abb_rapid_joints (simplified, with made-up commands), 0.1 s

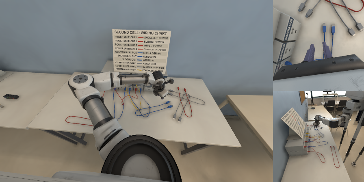R joints -50 96 97 123 -84 -62 -20, 686 -138 95, 20 -29 -94, -81 -59 0, 28. Torso joints 646. Base. Head 5 49. Camera 248 7 635, 66 6 -75, 9 -100 0
MoveAbsJ [-50.3,95.5,96.5,122.7,-84.3,-62.1,-20.0], v10, fine, tool0;
g_MoveTo 27.7;
Set_torso [645.7];
Set_base [0.0,0.0,0.0];
Set_head [5.1,48.7];

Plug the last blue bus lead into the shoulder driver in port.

MoveAbsJ [-42.1,93.9,97.9,118.5,-83.6,-60.9,-17.8], v400, fine, tool0;
Set_torso [644.6];
